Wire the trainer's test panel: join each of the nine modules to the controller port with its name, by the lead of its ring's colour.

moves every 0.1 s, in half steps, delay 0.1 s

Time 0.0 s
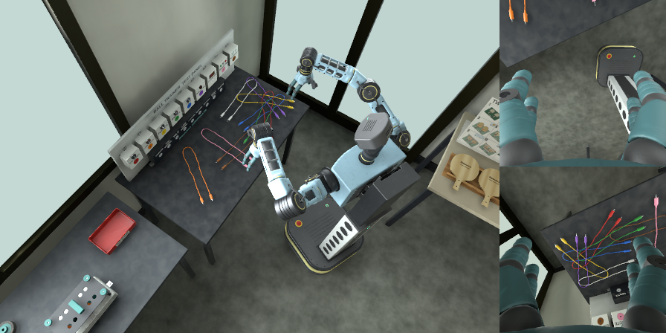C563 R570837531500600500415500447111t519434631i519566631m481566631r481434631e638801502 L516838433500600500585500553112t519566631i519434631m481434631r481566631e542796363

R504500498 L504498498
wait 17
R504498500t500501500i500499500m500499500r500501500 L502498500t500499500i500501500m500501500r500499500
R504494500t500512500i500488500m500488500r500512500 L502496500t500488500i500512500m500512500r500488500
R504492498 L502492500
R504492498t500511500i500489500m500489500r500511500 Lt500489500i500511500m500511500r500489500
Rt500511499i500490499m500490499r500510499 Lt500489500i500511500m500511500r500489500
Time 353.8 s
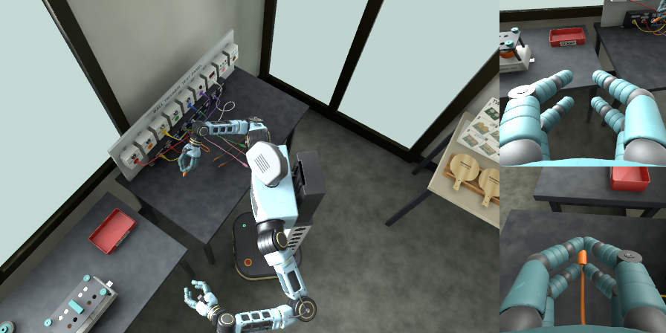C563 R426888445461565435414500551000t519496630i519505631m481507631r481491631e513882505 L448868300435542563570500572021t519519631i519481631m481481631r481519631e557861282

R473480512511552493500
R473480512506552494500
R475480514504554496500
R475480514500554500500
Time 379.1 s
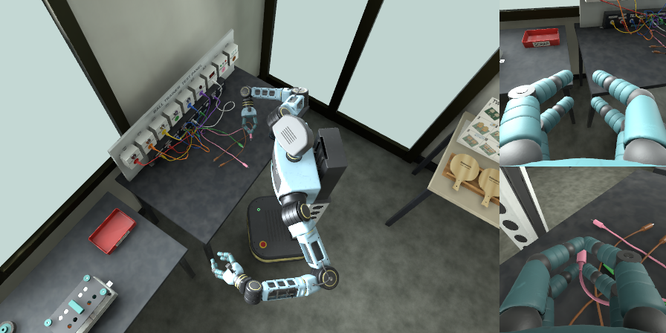C563 R509908515506546411400499493000t519496630i519506631m481505631r481490631e572862538 L473868329435542563570500572021t519519631i519481631m481481631r481519631e582861311

R508498559510552499500e550522447
R508498557510552499500e542528445
R506498557508554499500e538526446
R506498557506554498500e534522448
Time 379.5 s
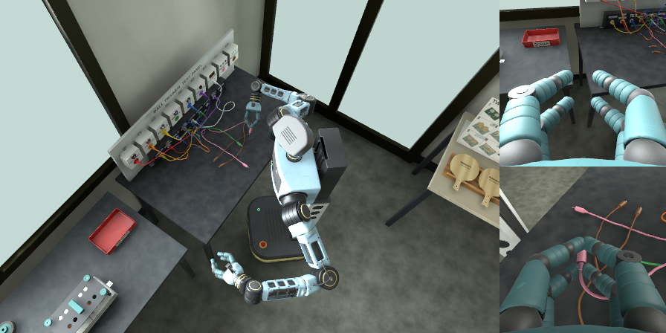C563 R509907525482551416402499521000t519496630i519506631m481505631r481490631e581866530 L473868329435542563570500572021t519519631i519481631m481481631r481519631e582861311

R506496557504554498500e526528448
R508496557502554498500e522528447
R506498557502554498500e519524449
R506498557500554498500e519520453
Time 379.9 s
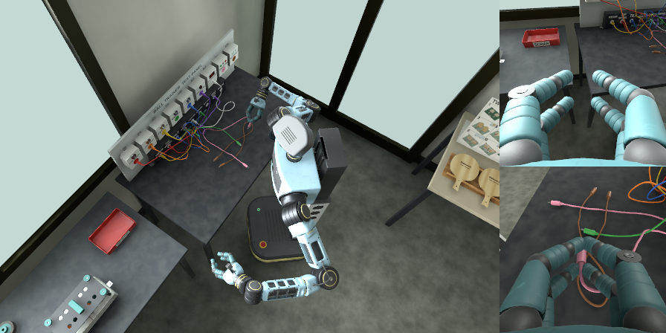C563 R510907533459553426412499548000t519496630i519506631m481505631r481490631e585870522 L473868329435542563570500572021t519519631i519481631m481481631r481519631e582861311

R504498556500554500500e509530451
R504498556498554502500e503534450
R502498556496554504500
R500498556496554504500
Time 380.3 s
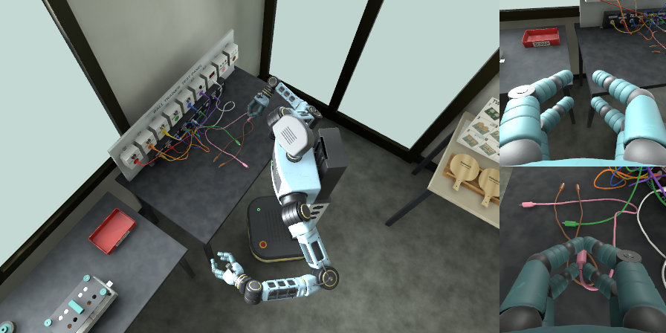C563 R510906543440553440429500571000t519496630i519506631m481505631r481490631e587874514 L473868329435542563570500572021t519519631i519481631m481481631r481519631e582861311

R496500558496554506500
R494500558495554508500
R490500557495554510500
R488500555495554510500
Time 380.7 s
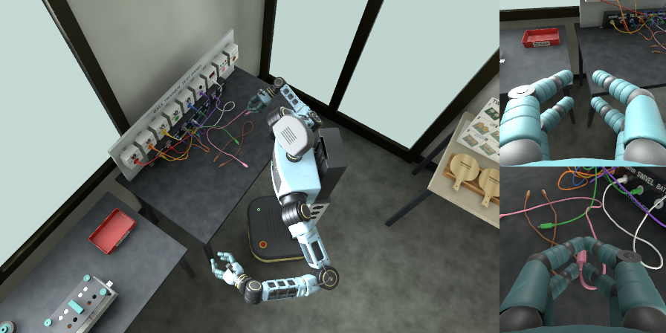C563 R509906552424549458452500588000t519496630i519506632m481505631r481490631e587878509 L473868329435542563570500572021t519519631i519481631m481481631r481519631e582861311

R482502555495554512500
R478502553497554512500
R474502552497552514500
R471502550499552514500
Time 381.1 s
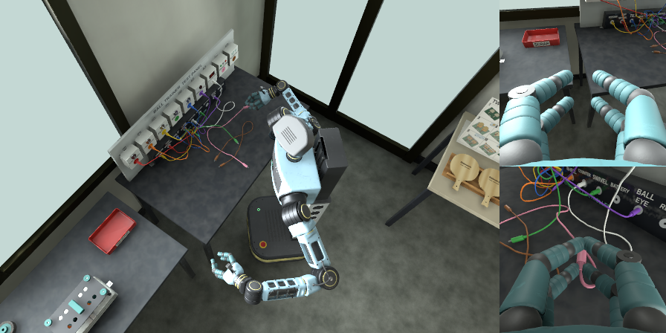C563 R506906561412544481479500598000t519496630i519506632m481505631r481490631e586881503 L473868329435542563570500572021t519519631i519481631m481481631r481519631e582861311

R467504550499552516500
R463506548501554514500
R457508547501554514500e476528462
R453510547503554514500e476526466
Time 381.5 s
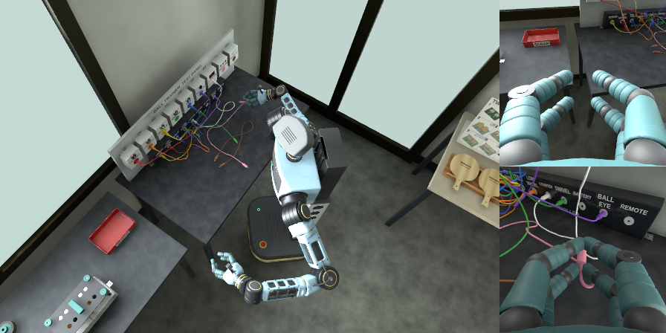C563 R501907569407537506506500600000t519496630i519506632m481505631r481490631e583886497 L473868329435542563570500572021t519519631i519481631m481481631r481519631e582861311

R449514549503554514500
R444518550503554512500
R440524550503552510500
R436530550503550510500
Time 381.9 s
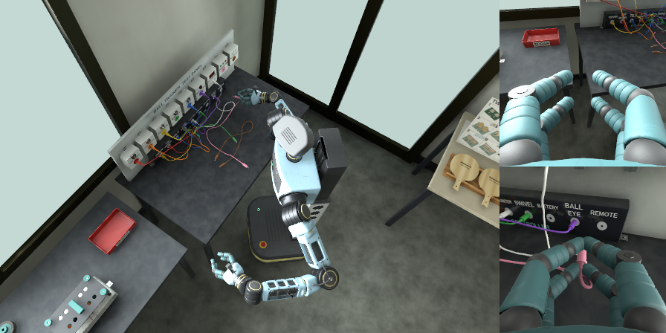C563 R493909577410530532534500594000t519496630i519506632m481505631r481490631e579890492 L473868328435542563570500572021t519519631i519481631m481481631r481519631e582861311

R437534546506544506500
R441534540504536504500
R456524527
hold
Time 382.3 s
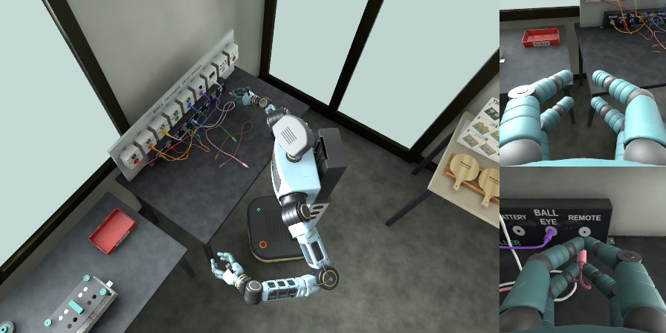C563 R484914585419526552554501584000t519496630i519506632m481505631r481490631e570896491 L473868328435542563570500572021t519519631i519481631m481481631r481519631e582861311

hold
hold
hold
hold
hold
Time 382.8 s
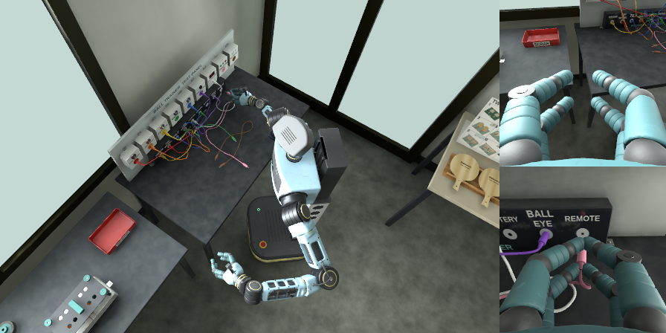C563 R482915586420526554556500583000t519496630i519506632m481505631r481490631e566897491 L473868328435542563570500572021t519519631i519481631m481481631r481519631e582861311

hold
Rt500492499i500503498m500480488r500522488
Rt500489500i500506499
Rt500488500
Rt500486501i500507500
Ri500508500
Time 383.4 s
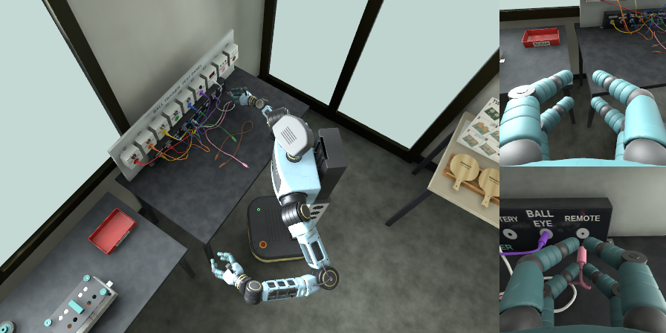C563 R482915586420526554556500583006t519487630i519510630m481506631r481490631e566897491 L473868328435542563570500572021t519519631i519481631m481481631r481519631e582861311

Rt500494501i500508501m500484492r500516493
Ri500509501
hold
hold
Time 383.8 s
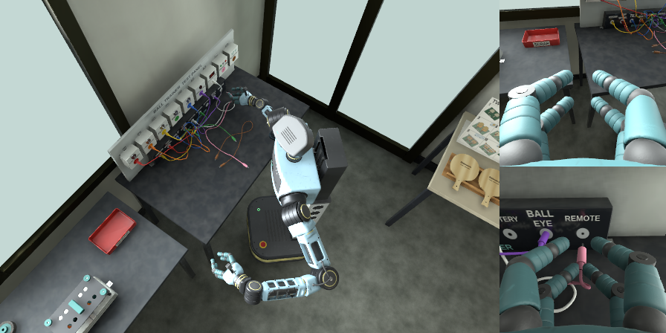C563 R482915586420526554556500583024t519477631i519518631m481506631r481489632e566897491 L473868328435542563570500572021t519519631i519481631m481481631r481519631e582861311

R491502509500498500500
R481504517498496498500
R472506524498494498500
R470506526498492496500
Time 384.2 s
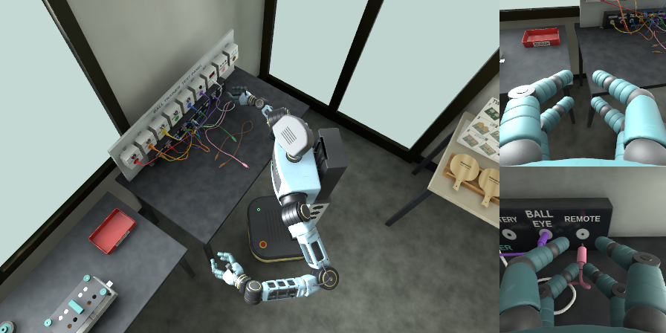C563 R481915587420526554556500583028t519477631i519522631m481506631r481489632e566897493 L473868328435542563570500572021t519519631i519481631m481481631r481519631e582861311

R474504522
R479502519
R485500513
R487500509
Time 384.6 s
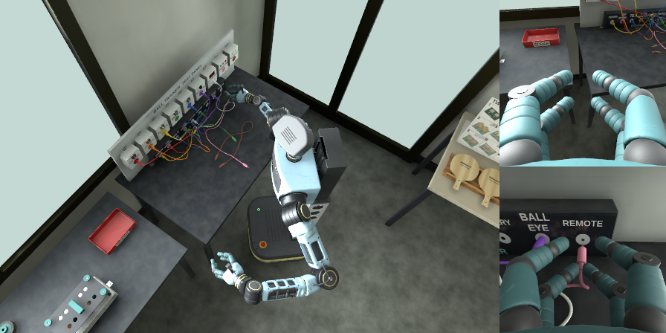C563 R477916590418528551553500585028t519477631i519522631m481506631r481489632e563897498 L473868329435542563570500572021t519519631i519481631m481481631r481519631e582861311

R489500507
R491500507
R491502507
R493502508
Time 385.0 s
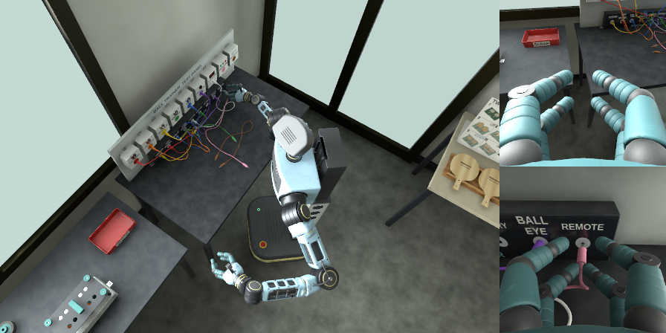C563 R475916591418528551553500585028t519477631i519522631m481506631r481489632e562897500 L473868328435542563570500572021t519519631i519481631m481481631r481519631e582861311

R494500506
hold
hold
hold
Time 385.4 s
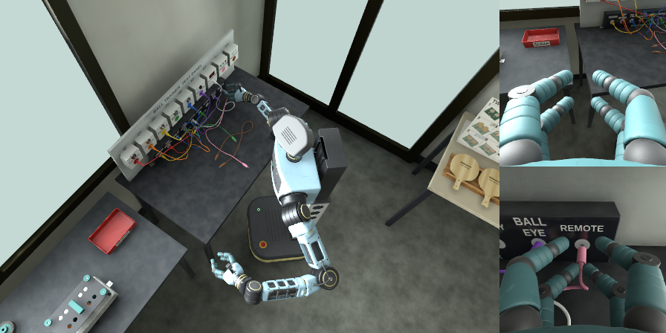C563 R474916592419528551553500585028t519477631i519522631m481506631r481489632e561897501 L473868328435542563570500572021t519519631i519481631m481481631r481519631e582861311

R494500506500506500500
R489500507500510500500
R485500511
R481502511
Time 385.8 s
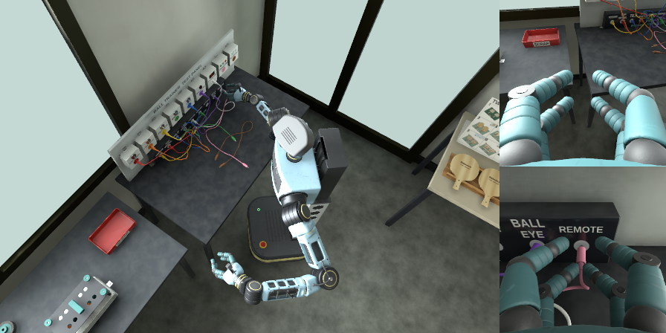C563 R473916593420528553555500583028t519477631i519522631m481506631r481489632e560898500 L473868328435542563570500572021t519519631i519481631m481481631r481519631e582861311

R481502513
R479504515500502502500
R477504516
R477506516
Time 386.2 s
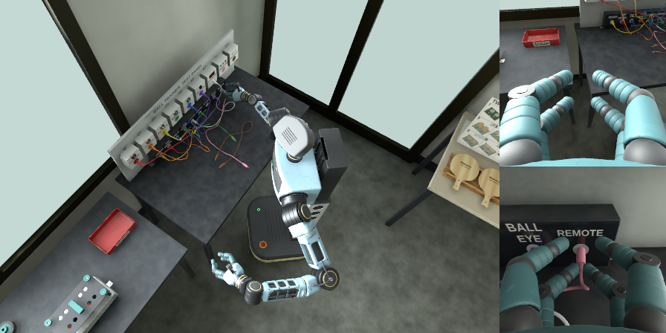C563 R471916594421528554557500582028t519477631i519522631m481506631r481489632e558898501 L474868328435542563570500572021t519519631i519481631m481481631r481519631e582861311

hold
R481502513
R494498506r500510497
R506494496m500491496
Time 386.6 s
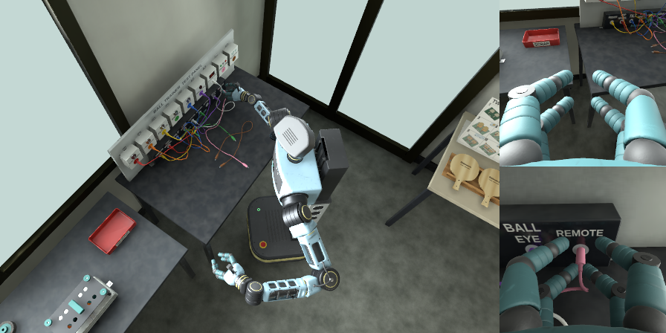C563 R471916594421529554557500582028t519477631i519522631m481505630r481489631e556899501 L474868328435542563570500572021t519519631i519481631m481481631r481519631e582861311

R508494495
Rr500511496
hold
hold
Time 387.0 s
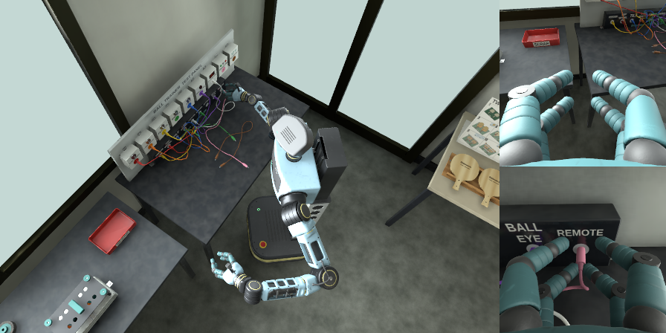C563 R472916594421528554557500582028t519477631i519522631m481506631r481489632e558899500 L473868329435542563570500572021t519519631i519481631m481481631r481519631e582861311

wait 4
R504496498
hold
hold
hold
Rt500504500i500497500m500516500r500491499
Rm500518500r500490499
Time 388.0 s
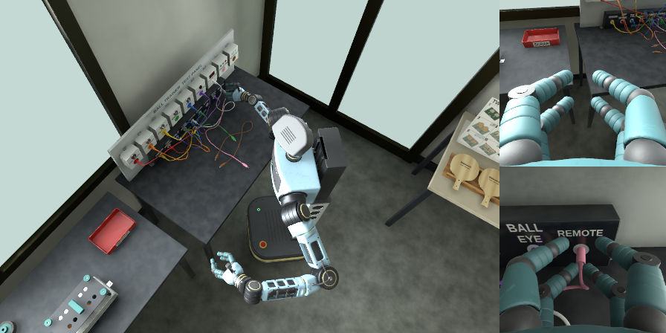C563 R472916593421528555557500582028t519477631i519522631m481506631r481488632e558899500 L473868329435542563570500572021t519519631i519481631m481481631r481519631e582861311

R515490491m500519499r500489499
R532478478m500506500r500496500
R553466463500494500500m500499500
R572458447500482500500r500502500
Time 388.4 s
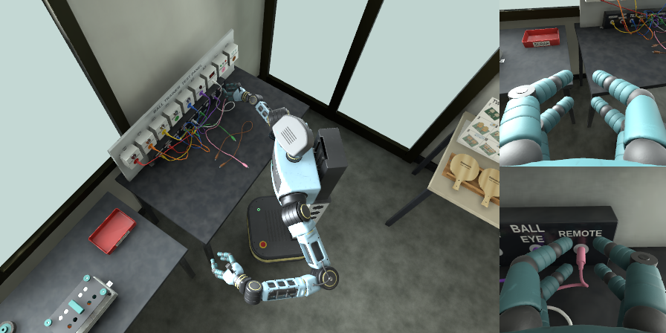C563 R474914592421528555557500582022t519481631i519519631m481523631r481479631e559898499 L473868329435542563570500572021t519519631i519481631m481481631r481519631e582861311

R580460437500470500500m500497500
R578468437500458498500
R572476441500450500500
R564484444500446500500
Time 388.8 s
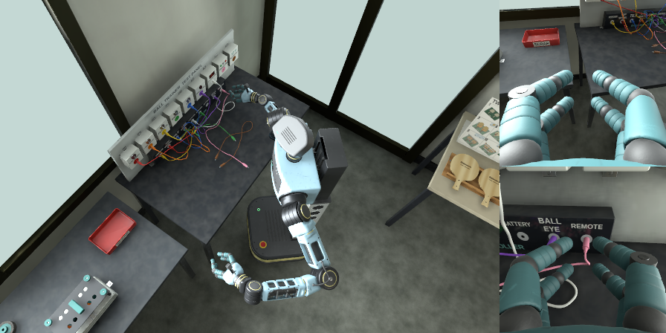C563 R485909583415528545547500588022t519481631i519519631m481520631r481480631e572894494 L473868328435542563570500572021t519519631i519481631m481481631r481519631e582861311

R558488448500444500500
R556490450500444500500
R553492454500444502500
R551494455500444502500
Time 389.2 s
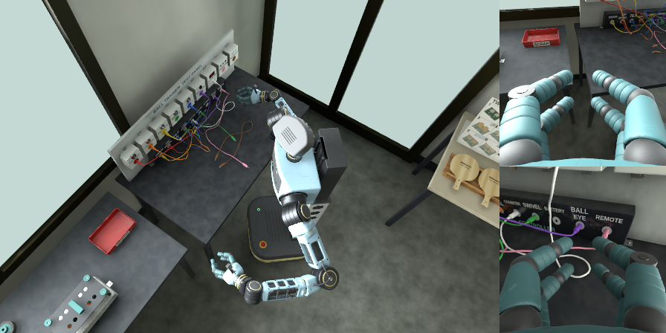C563 R494907574407529520521500598021t519481631i519519631m481519631r481480631e580889495 L473868328435542563570500572021t519519631i519481631m481481631r481519631e582861311

R545496455500444502500
R541496455500444500500
R537498452500444500500
R531498450500444500500
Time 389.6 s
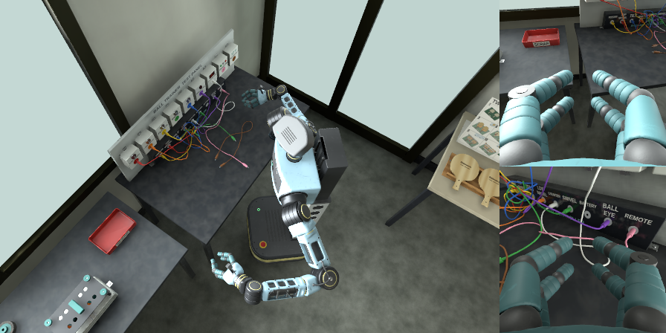C563 R501906567405529493492500600021t519481631i519519631m481519631r481481631e582886500 L473868329435542563570500572021t519519631i519481631m481481631r481519631e582861311

R524498445500444500500
R516498443500444500500
R506498440500444498500
R498498440500444498500
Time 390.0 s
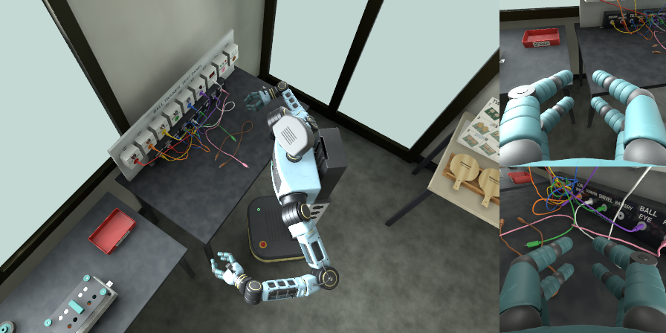C563 R506906558411529466465499593021t519481631i519519631m481519631r481481631e583883506 L473868329435542563570500572021t519519631i519481631m481481631r481519631e582861311

R488500441500444498500
R480500441500444500500
R472500440500444500500
R464500439500446500500
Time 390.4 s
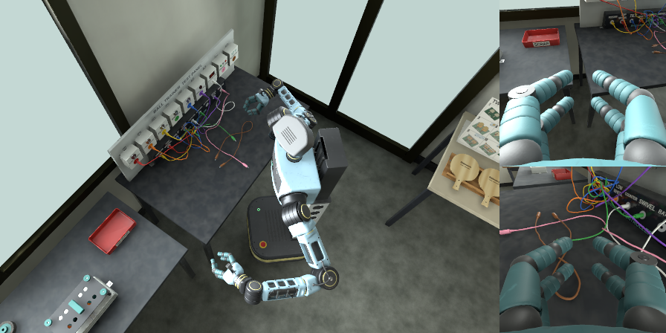C563 R505906548424530442439500579021t519481631i519519631m481519631r481481631e581882513 L473868329435542563570500572021t519519631i519481631m481481631r481519631e582861311

R456500439500446498500
R450500436502446498500e462486558
R445500428502446498500e462480560
R440500416500448500500e456486553
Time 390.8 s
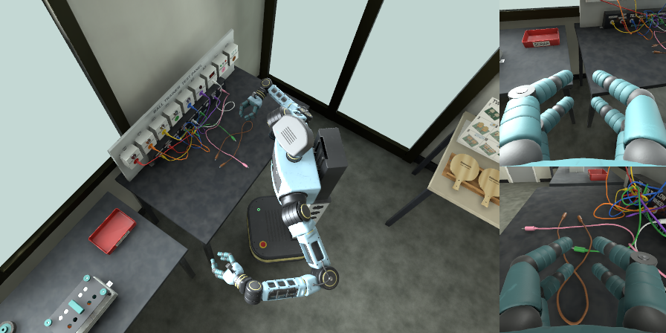C563 R499906538444530423419500558021t519481631i519519631m481519631r481481631e575881520 L473868329435542563570500572021t519519631i519481631m481481631r481519631e582861311

R430500403500458500500
R423498389
R416498382
R410498378
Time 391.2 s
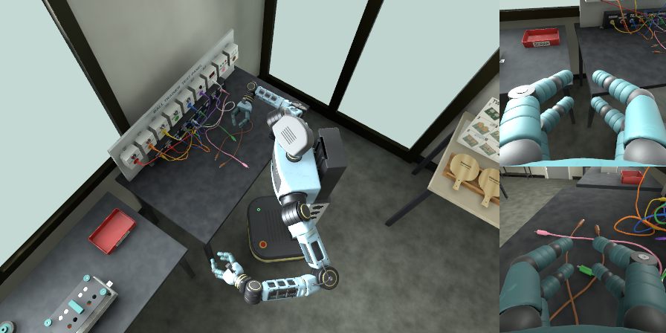C563 R489906524465531412407500537021t519481631i519519631m481519631r481481631e569880526 L473868329435542563570500572021t519519631i519481631m481481631r481519631e582861311

R404502385
R399512397
R408526416
R428544433
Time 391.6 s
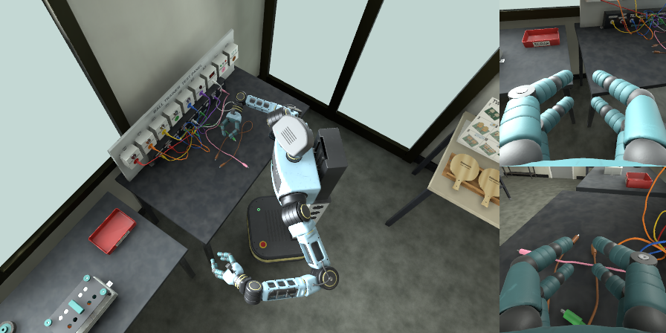C563 R475907506467531411406500535021t519481631i519519631m481519631r481481631e563885525 L473868328435542563570500572021t519519631i519481631m481481631r481519631e582861311

R455546451
hold
R491516485
hold
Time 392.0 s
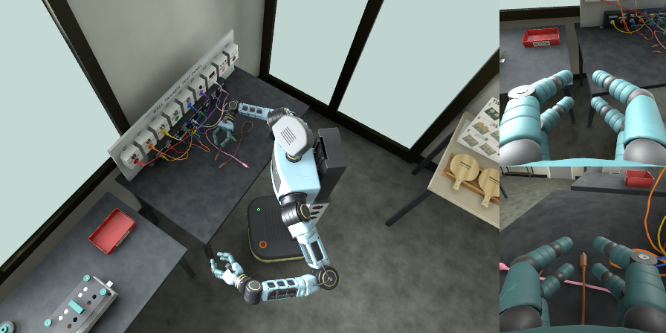C563 R466913497466531411406500535021t519481631i519519631m481519631r481481631e557889523 L473868329435542563570500572021t519519631i519481631m481481631r481519631e582861311

R498502500500500500500
hold
hold
hold
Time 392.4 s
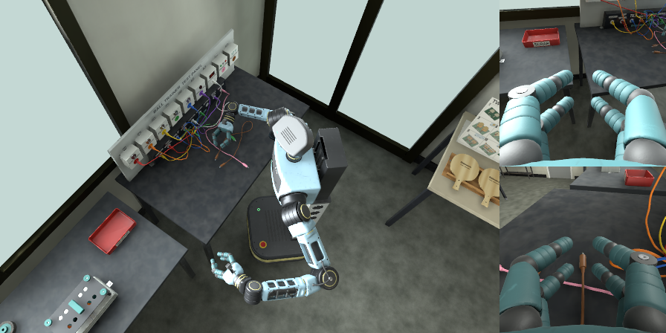C563 R465913496466531411407500536021t519481631i519519631m481519631r481481631e557889523 L473868328435542563570500572021t519519631i519481631m481481631r481519631e582861311

R499514492t500503499i500495499m500497499r500504499
R495530484t500510496i500485494m500486495r500514495
R492542477500498500500t500504499i500494498m500494499r500506499
R492546475t500510497i500485494m500485495r500515495
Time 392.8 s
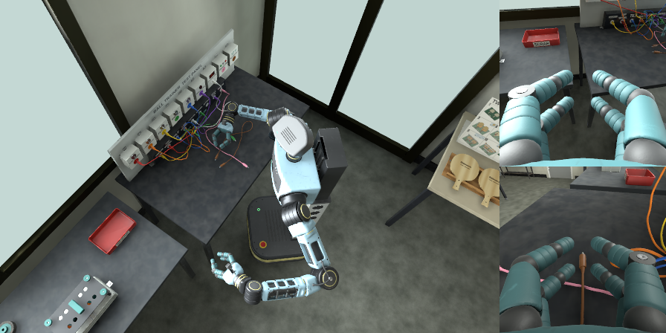C563 R465915495466531411406500535013t519485630i519514630m481516630r481485630e556889522 L473868328435542563570500572021t519519631i519481631m481481631r481519631e582861311

R492544477t500496502i500507503m500506503r500494503
R493540480t500495502r500493503
R495532484
R497526488
